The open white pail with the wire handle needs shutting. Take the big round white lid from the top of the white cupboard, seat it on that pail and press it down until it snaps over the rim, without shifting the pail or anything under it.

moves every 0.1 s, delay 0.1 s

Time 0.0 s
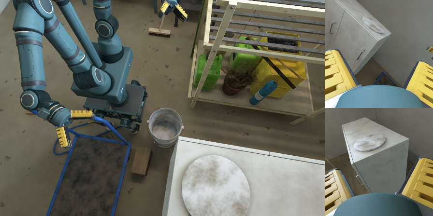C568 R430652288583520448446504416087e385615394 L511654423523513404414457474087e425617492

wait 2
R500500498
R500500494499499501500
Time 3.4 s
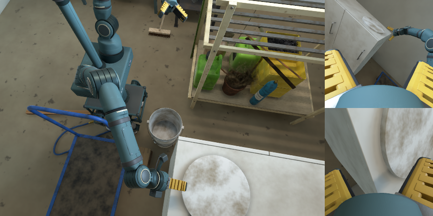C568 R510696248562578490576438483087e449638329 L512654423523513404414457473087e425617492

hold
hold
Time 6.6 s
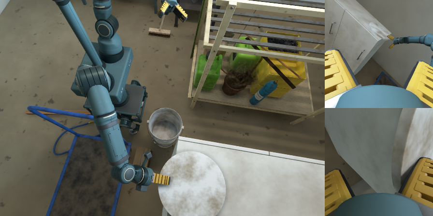C568 R494711251564576489575435488087e440634327 L512654423523513404414457474087e425617492

R508490499497500479489
R509489499496500476500
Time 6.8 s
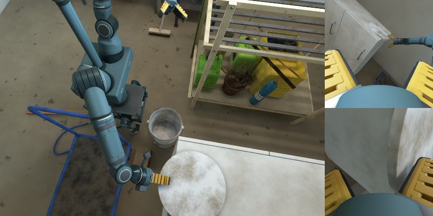C568 R496710251574566488565425489087e438633326 L511654423523513404414457474087e425617492

R509490498496500475476
R509491498496500475500
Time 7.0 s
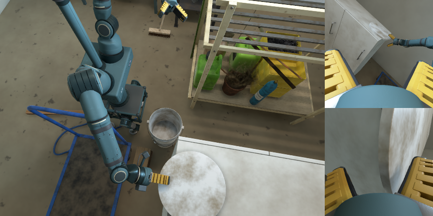C568 R498707251585551486550414491071e435634323 L511654423523513404414457474087e425617492

R510491498495500476485
R510491498495500476500
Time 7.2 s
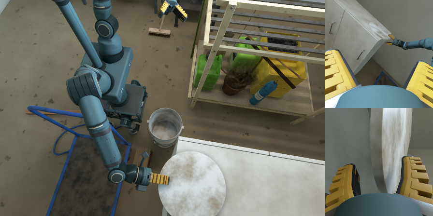C568 R500705250593534485534406494060e434635321 L511654423523513404414457474087e425617492

R509492498496500476492
R506494498497501481500
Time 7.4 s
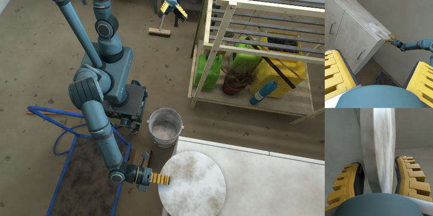C568 R502703250597517484516401497047e434638318 L511654423523513404414457474087e425617492

R504496499498500487460
R502498501499500493460
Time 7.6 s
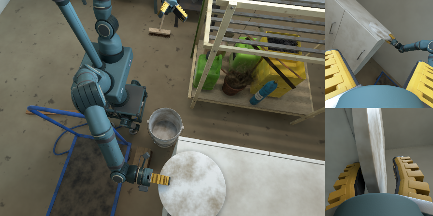C568 R503702249598504483504400499041e436641315 L512654423523513404414457474087e425617492

R501500501500500498468
R500500500500500500500
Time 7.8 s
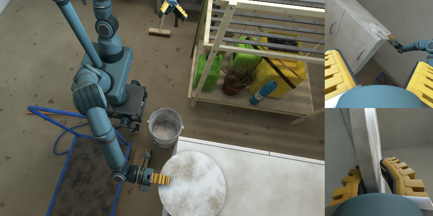C568 R504702250599500483500400500003e436642314 L512654423523513404414457474087e425617492

hold
hold
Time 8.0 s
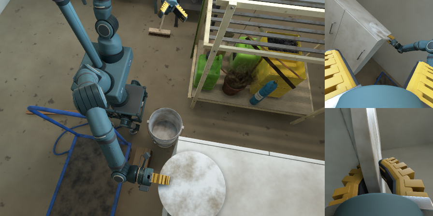C568 R504702250599500483500400500003e436642314 L512654423523513404414457474087e425617492

hold
hold
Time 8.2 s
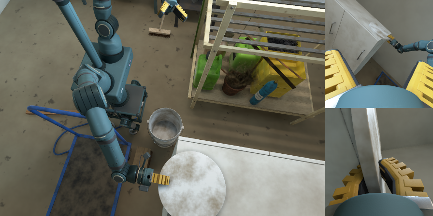C568 R504702250599500483500400500001e436642314 L512654423523513404414457474087e425617492

hold
R500492500
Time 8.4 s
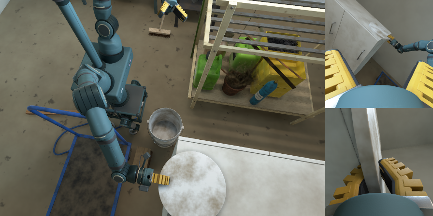C568 R504702250599500483500400500001e436642314 L512654423523513404414457474087e425617492

R500482500
R500467500
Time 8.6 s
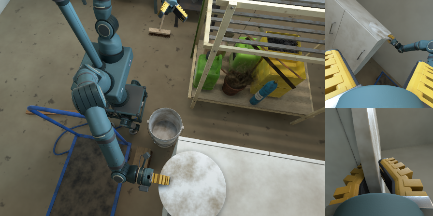C568 R504700249599500483500400500000e436642315 L512654423523513404414457474087e425617492

R500455501e485478516
R499451506500498500500
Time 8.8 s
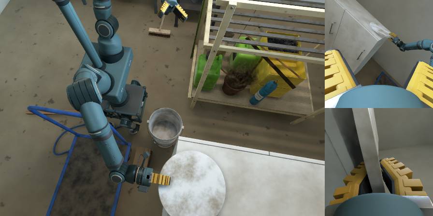C568 R504692249599500483500400500001e433638317 L512654423523513404414457474087e425617492

R498452514500496500500
R494469530500491499500
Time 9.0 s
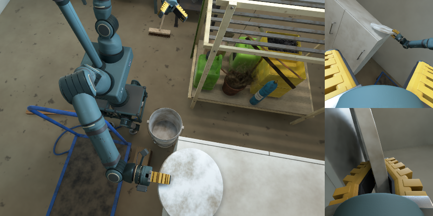C568 R504681251599501485501400500001e429633321 L512654423523513404414457474087e425616492

R492485546500486499500
R491495554500484499500
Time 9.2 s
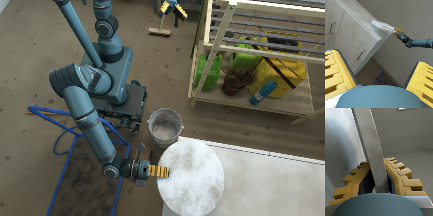C568 R502675259600500493500400500001e423628324 L511654423523513404414457474087e425616492

R491500555500484499500
R491502554500484500500
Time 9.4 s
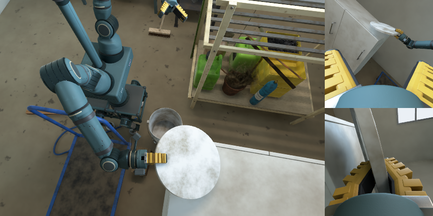C568 R500674271600500505500400500001e418625327 L512654423523513404414457474087e425616492

R491503556499483500500
R491502555499483499500
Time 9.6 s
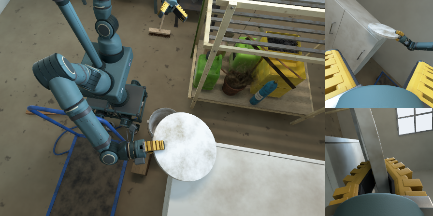C568 R498675283599500517500400500001e413623330 L512654423523513404414457474087e425616492

R491502555500483499500
R491503554500484500500
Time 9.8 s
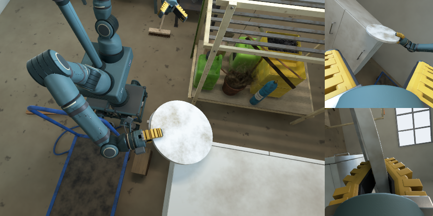C568 R495675295596500529500400500001e409621332 L512654423523513404414457474087e425616492

R491506555500484500500
R491512553500484500500
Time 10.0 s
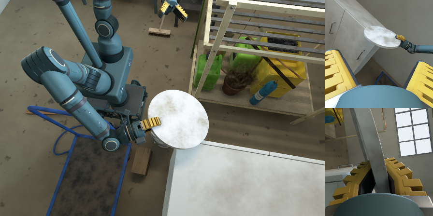C568 R493676310590501543500400501001e405620334 L511654423523513404414457474087e425616492

R491521549501485499500
R492533541501488499500
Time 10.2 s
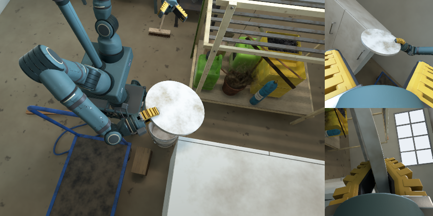C568 R491679318587501550500400501001e404620334 L511654423523513404414457474087e425616492

R493543532500492500500
R494550520500495500500
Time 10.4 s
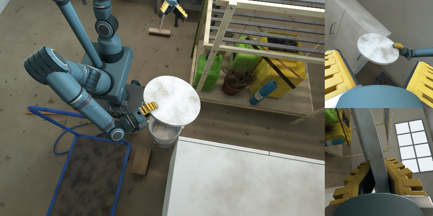C568 R489687327582500557500400500001e408620333 L511654423523513404414457474087e425616492

R496553510
R497554505e552527480
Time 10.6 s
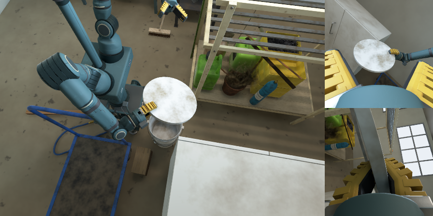C568 R488698330581500559500400500001e416623330 L511654423523513404414457473087e425616492

R497555505e551533480
R497555505e548539478
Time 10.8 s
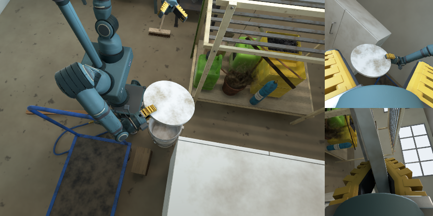C568 R487710331580500559500400500001e427629326 L511654423523513404414457473087e425616492

R497554505e543543478
R497555505e540548478
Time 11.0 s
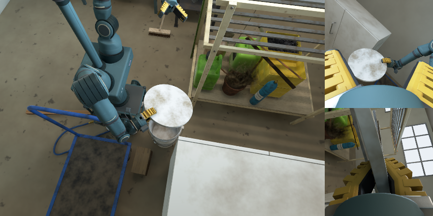C568 R487723332581500559500400500001e438637321 L512654423523513404414457473087e425617492

R498554505e535551480
R499554506e530553483
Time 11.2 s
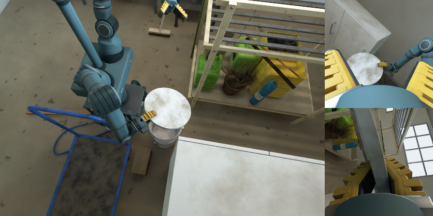C568 R486735333581500559500400500001e447648316 L512654423523513404414457473087e425617492

R499554506e525555485
R500554506e521555487
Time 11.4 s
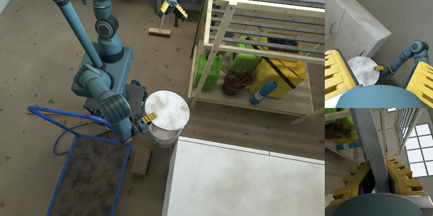C568 R486747335580500559500400500001e454660312 L512654423523513404414457473087e425617492

R500555506e517556489
R500555507e515556493
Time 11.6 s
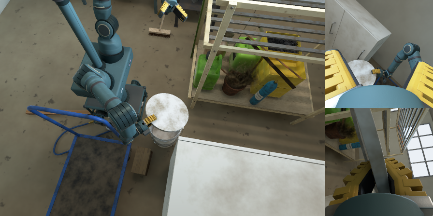C568 R486759336580500559500400500001e459672309 L511654423523513404414457473087e425617492

R500553507
R501553507
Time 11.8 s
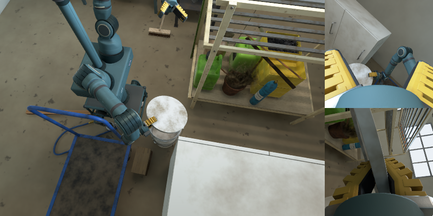C568 R486771338580500560500400500001e462685308 L512654423523513404414457473087e425617492

R501553506
R501551506e502551503
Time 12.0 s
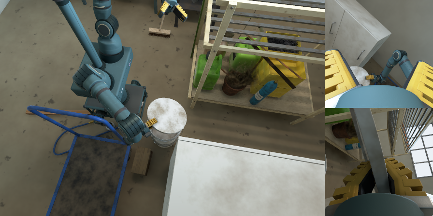C568 R486783339580500559499400500001e463697307 L512654423523513404414457473087e425616492

R501547506e501548506
R501536505
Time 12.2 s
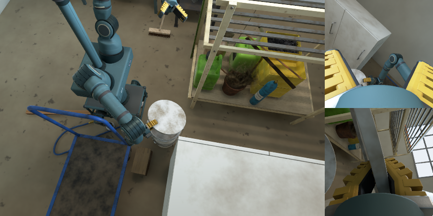C568 R487797341580500560500400500001e464714308 L512654423523513404414457473087e425617492

R500522503
R499510501
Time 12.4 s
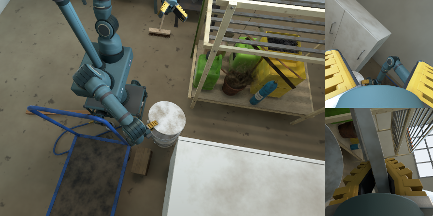C568 R487801341580500559500400500001e464717308 L512654423523513404414457473087e425617492

R500502500
hold
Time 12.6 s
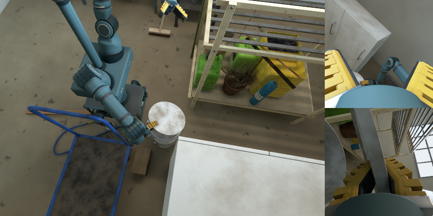C568 R487803342581500559500400500001e463720308 L512654423523513404414457474087e425617492

hold
R499511501
R499523501
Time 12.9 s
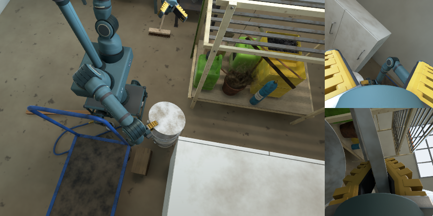C568 R487803342580500559500400500001e463720308 L512654423523513404414457474087e425617492

R499534502
R499539502e492538509
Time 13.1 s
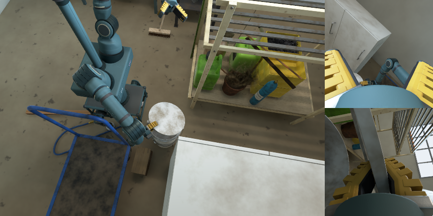C568 R487808342580500560500400500001e462725309 L511654423523513404414457474087e425617492

R499535502
R500526501
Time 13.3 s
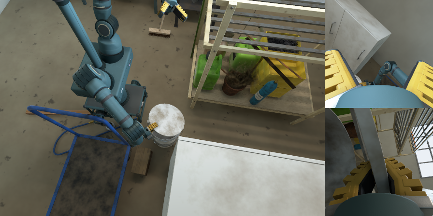C568 R486817342580500560500400500001e460733311 L511654423523513404414457473087e425617492

R499519499
R497516498
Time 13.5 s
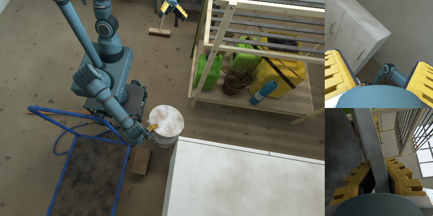C568 R486823342580500559500400500001e458739312 L512654423523513404414457473087e425616492

R496511498
R497507498500500500533
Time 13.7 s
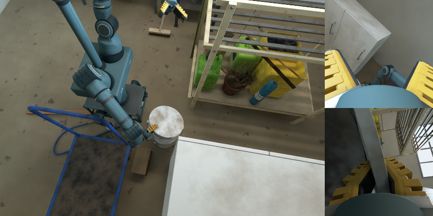C568 R486826342580500559500400500001e457742313 L512654423523513404414457474087e425616492

R498503499
hold
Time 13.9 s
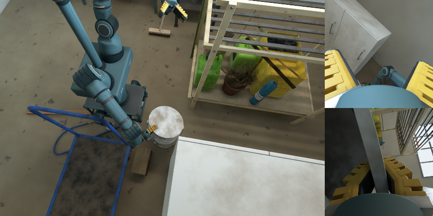C568 R485828342580500559500400500001e456744313 L512654423523513404414457474087e425616492

hold
hold
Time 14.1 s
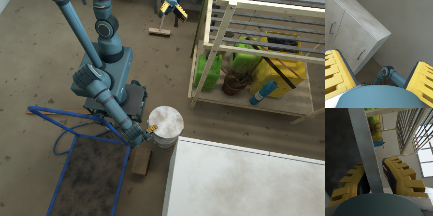C568 R485828342580500560500400500026e455744313 L512654423523513404414457474087e425616492

hold
hold
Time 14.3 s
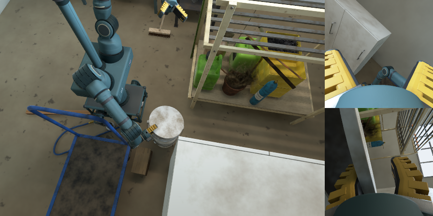C568 R485828342580500560500400500040e455744313 L512654423523513404414457474087e425616492

hold
R500499499498500503500
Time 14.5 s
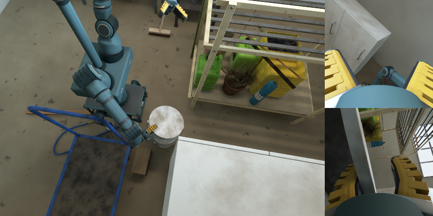C568 R485828342580500559500400500040e455744313 L512654423523513404414457474087e425616492

R500498499495500507500
R500496499492500510500
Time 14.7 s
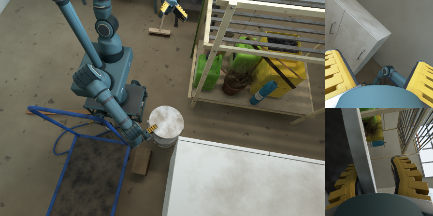C568 R485828341580504559503400502040e456743313 L512654423523513404414457474087e425616492

R499495499491500513500
R498495499490500514500e520469503
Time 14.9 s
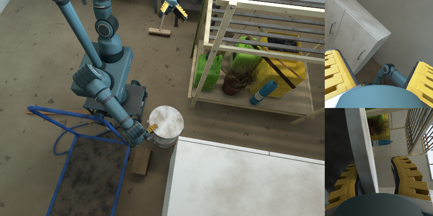C568 R485827341579518558514402510040e460735312 L512654423523513404414457474087e425616492

R498495499489500514500
R498497498490500514500
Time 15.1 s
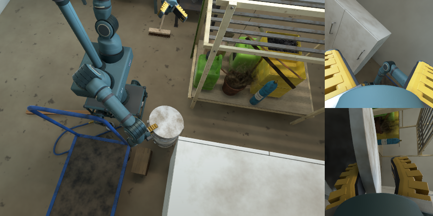C568 R484826341577527557522404516040e463732313 L511654423523513404414457474087e425617492

R497499497490500514500
R493507495490500514500
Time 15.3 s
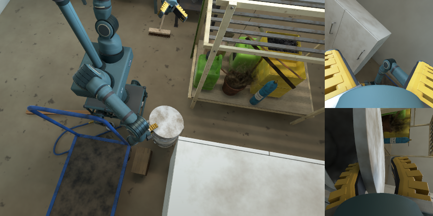C568 R483825340573543553534410525040e468722314 L511654423523513404414457474087e425617492

R491514494490500514500
R490517493492500512500
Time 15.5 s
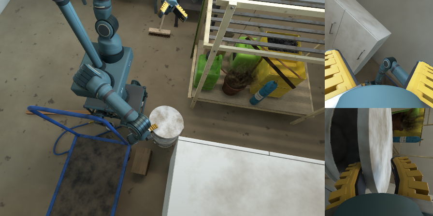C568 R482828339569551551541414530040e469721315 L511654423523513404414457474087e425617492

R489517492493500510500
R489517492494500507500
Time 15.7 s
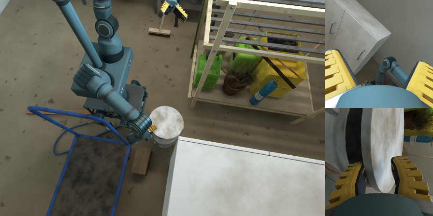C568 R480831338564560547549420535041e471720317 L512654423523513404414457474087e425617492

R489513491496500505497
R487506490497500504500
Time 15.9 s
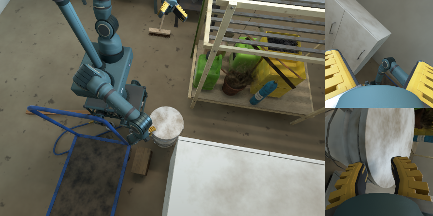C568 R477835336562565545552424538040e471722318 L512654423523513404414457474087e425617492

R487497491498500504483
R494481497498500504500e508480504
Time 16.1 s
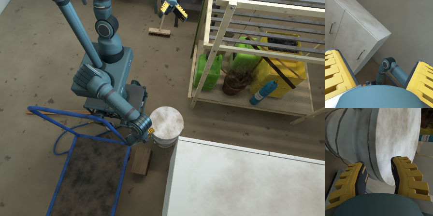C568 R474835334560567544554426540040e470722317 L512654423523513404414457474087e425617492

R505470504497498503475
R521478515497495503500
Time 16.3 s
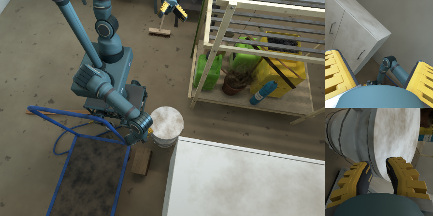C568 R474830333558570543556428541020e472718318 L511654423523513404414457474087e425617492

R533493524498492503492
R540502530498491502500
